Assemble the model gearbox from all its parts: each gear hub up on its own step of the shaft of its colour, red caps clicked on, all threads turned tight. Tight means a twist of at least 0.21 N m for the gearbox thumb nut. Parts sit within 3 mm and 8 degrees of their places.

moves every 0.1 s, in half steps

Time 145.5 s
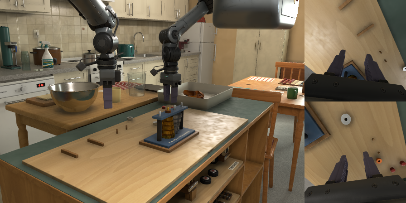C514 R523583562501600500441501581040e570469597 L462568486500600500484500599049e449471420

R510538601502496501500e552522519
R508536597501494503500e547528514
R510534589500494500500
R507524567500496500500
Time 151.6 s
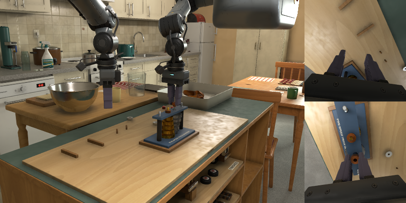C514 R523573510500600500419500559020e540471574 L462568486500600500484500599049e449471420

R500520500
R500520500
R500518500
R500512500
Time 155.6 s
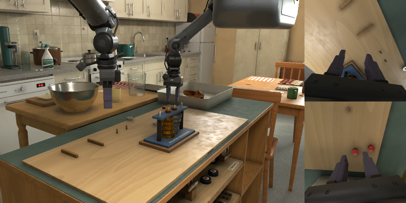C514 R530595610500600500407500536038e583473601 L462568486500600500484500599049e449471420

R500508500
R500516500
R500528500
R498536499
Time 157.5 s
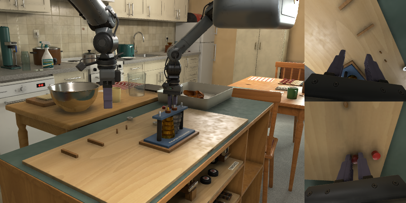C514 R530606610500600500407500536017e579481598 L462568486500600500484500599049e449471420

R499478497
R500462484
R500452465498502499500
R496450440498504499500
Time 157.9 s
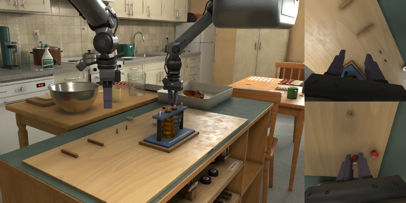C514 R530598606500600500407500536017e582475600 L462568486500600500484500599049e449471420

R495454418500506500500
R497460406500508500500e502476504
R496462403500508500500
R495462402498508499500
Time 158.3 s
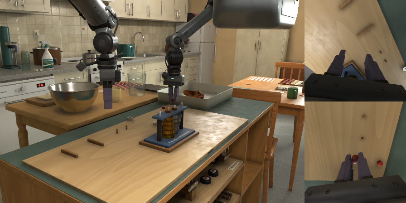C514 R529590589500600500409499541017e583470601 L462568486500600500484500599049e449471420

R495464402498508499500
R496464403500508500500
R496464400500508500500
R496468400499508497500
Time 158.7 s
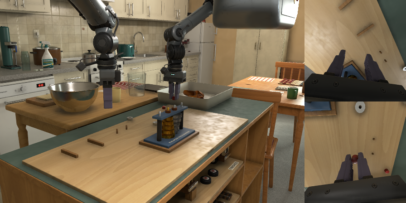C514 R528580565499600500412499547017e578469600 L462568486500600500484500599049e449471420

R496474400498506499500e442498476
R495478397500506500500
R495478397500508500500
R496480396500508500500
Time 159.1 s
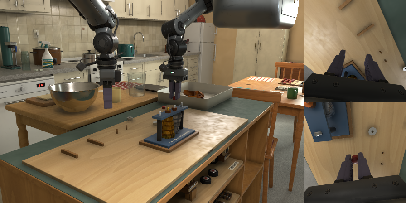C514 R526575545500600500414500551017e564469594 L462568486500600500484500599049e449471420

R495480397500508500500
R496480400498508499500
R496482407498508499500
R498486425500506500500e443498451
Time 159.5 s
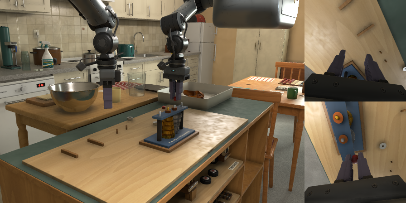C514 R525571522500600500417500556017e549472583 L462568486500600500484500599049e449471420

R499490446500504500500e454484457
R498492471e471478471
R498496487e484480484
Re496494495
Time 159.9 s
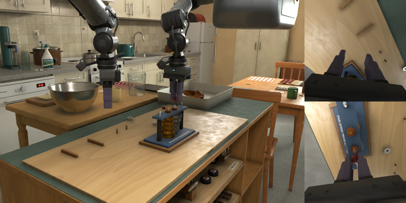C514 R525569512500600500419500559017e541468576 L462568486500600500484500599049e449471420

hold
hold
R500500500
hold
R498502496
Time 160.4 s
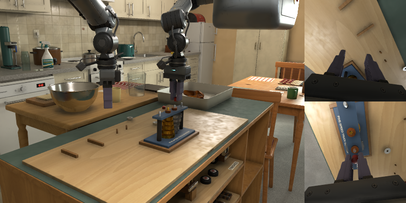C514 R525569512500600500419500558017e541468576 L462568486500600500484500599049e449471420

R493502492
R493506489
R493510492
R496514495
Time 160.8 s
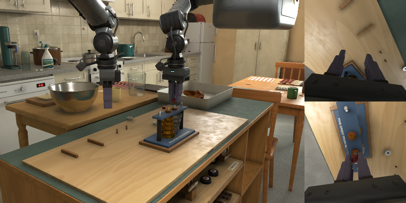C514 R524570510500600500419500558017e540469574 L462568486500600500484500599049e449471420

R497514498
R498516499
R500516500
R502512501
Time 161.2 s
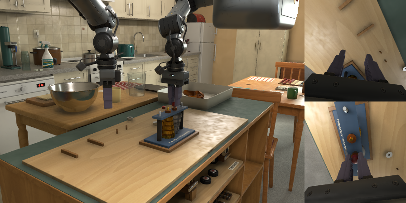C514 R523573510500600500419500559017e540472573 L462568486500600500484500599049e449471420

R500506500
R500504500
R500504500500500500510
hold
hold
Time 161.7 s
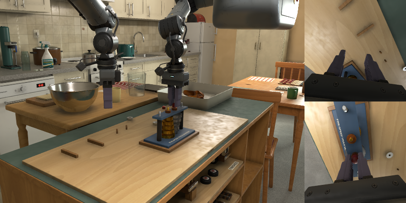C514 R523574510500600500419500559017e540472573 L462568486500600500484500599049e449471420

hold
hold
hold
R500498500
R500490500
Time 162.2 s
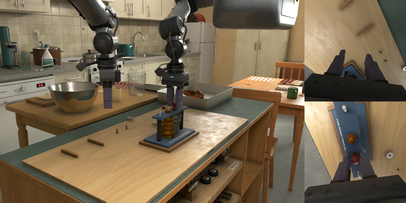C514 R523575510500600500419500559027e540472573 L462568486500600500484500599049e449471420

R500484500
R500480500
R500482500
R500490500
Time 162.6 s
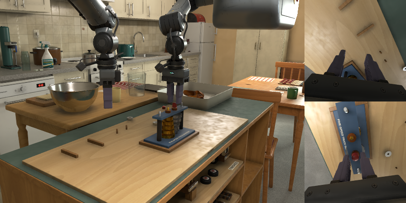C514 R523571510500600500419500559027e540470574 L462568486500600500484500599049e449471420

hold
hold
R500500500500500500473
hold
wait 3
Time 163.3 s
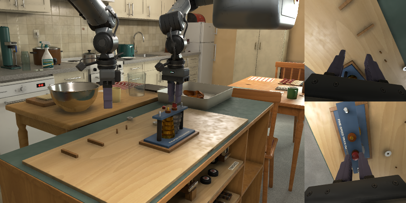C514 R523570510500600500419500559013e540470574 L462568486500600500484500599049e449471420

hold
hold
hold
hold
R500504500
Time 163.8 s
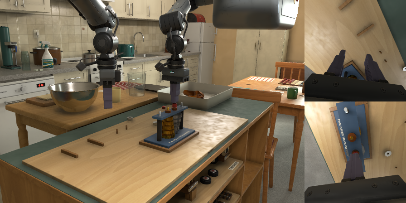C514 R523570510500600500419500559000e540470574 L462568486500600500484500599049e449471420

R500508500
R500512500
R500514500
R500520500
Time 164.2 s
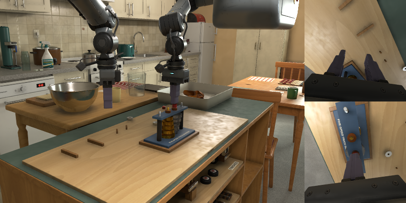C514 R523571510500600500419500558000e540470574 L462568486500600500484500599049e449471420

R500522500
R500524500
R500526500
hold
R500522500
R500514500
R500506500
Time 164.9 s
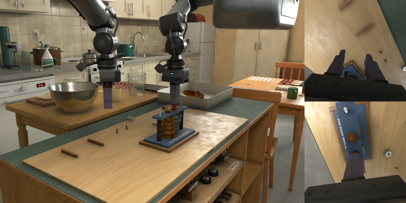C514 R523571510500600500419500558000e540471574 L462569486500600500484500599049e449471420

R500496500
R500494500500500500528
R500494500
hold
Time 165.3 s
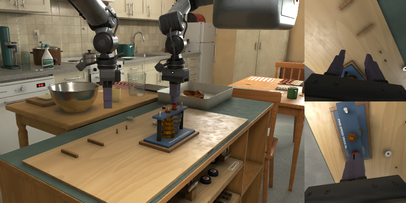C514 R523570510500600500419500558009e540470574 L462568486500600500484500599049e449471420

hold
hold
hold
R500504500
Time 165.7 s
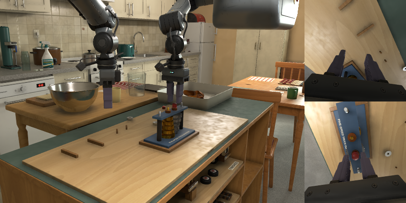C514 R523570510500600500419500558028e540470574 L462568486500600500484500599049e449471420

R500512500
R500518500
R500518500
R500514500
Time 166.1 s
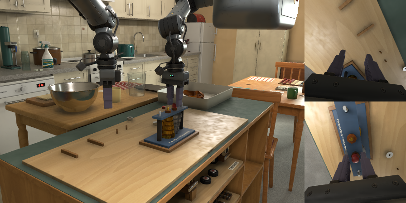C514 R523574510501600500419501558028e540472574 L462568486500600500484500599049e449471420

hold
hold
R500500500500500500479
hold
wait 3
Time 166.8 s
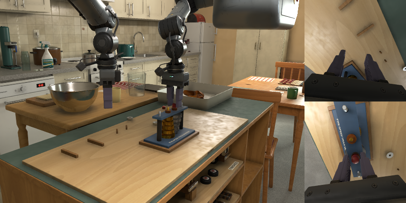C514 R523574510500600500419500558020e540473573 L462568486500600500484500599049e449471420

hold
hold
R500498500
R500496500
hold
hold
R500496500500500500510
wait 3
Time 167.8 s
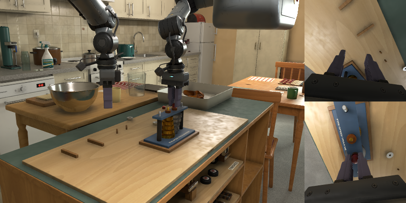C514 R523574510501600500419501559017e540473573 L462568486500600500484500599049e449471420

hold
hold
R500496504
R499486509
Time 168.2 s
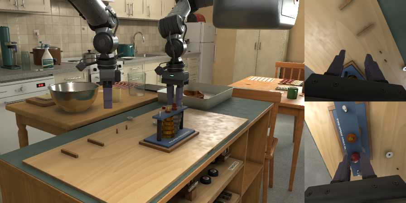C514 R523573510500600500419501559027e540472574 L462568486500600500484500599049e449471420

R498478527502500501511
R497478554e531470539
R496486579e550468557
R496498595e563478562
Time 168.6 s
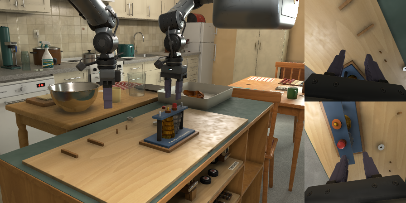C514 R522569524500600500419500558038e546466581 L462568486500600500484500599049e449471420

R496512602e565490554
R496524602e564496549
R493528603e563500544
R495530604500500500500e555504532
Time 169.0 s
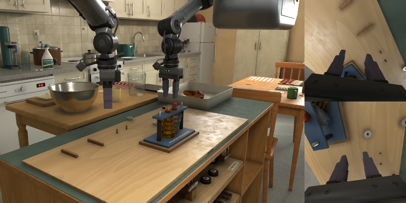C514 R521574547500600500419500559038e561465592 L462568486500600500484500599049e449471420

R495530604e551504528
R496532602e543506521
R494532601e538506518
R493530603e539518516
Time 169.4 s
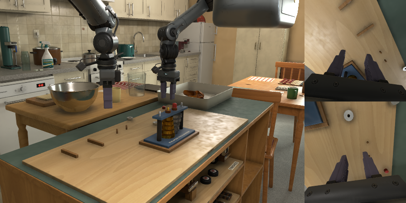C514 R520582570500600500419500558038e571466597 L462569486500600500484500599049e449471420

R495528604e534524513
R496528602e525520508
R494530601e512514503
R494530601
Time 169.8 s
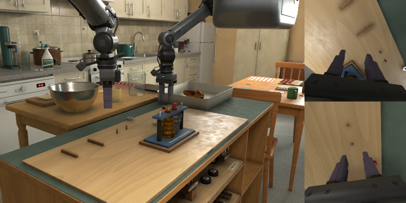C514 R520588593500600500419500559038e576471599 L462568486500600500484500599049e449471420

R495530599
R496528595
R494522578
R496516555
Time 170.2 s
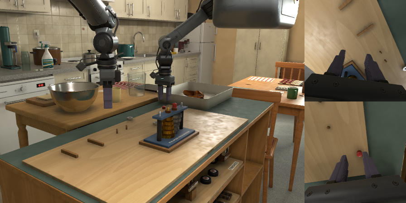C514 R519593612500600500419500559038e574475598 L462568486500600500484500599049e449471420

R496510530
R500504512
hold
hold
hold
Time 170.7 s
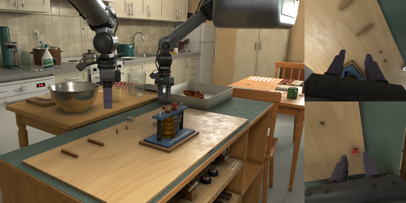C514 R519594614500600500419500559038e573476597 L462568486500600500484500599049e449471420

R500508500
R500516500
R501528498
R500536500
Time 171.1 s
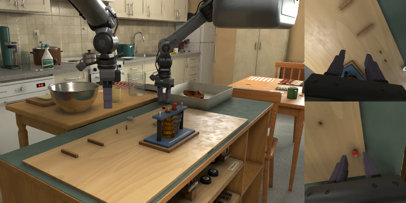C514 R519598614500600500419500559038e571478596 L462568486500600500484500599049e449471420

R501538498
R500532500
R500522500
R500512500
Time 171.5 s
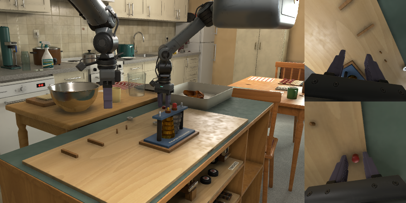C514 R519604614500600500419500558038e569484594 L462568486500600500484500599049e449471420

hold
hold
R500500500500500500470
hold
R500502500
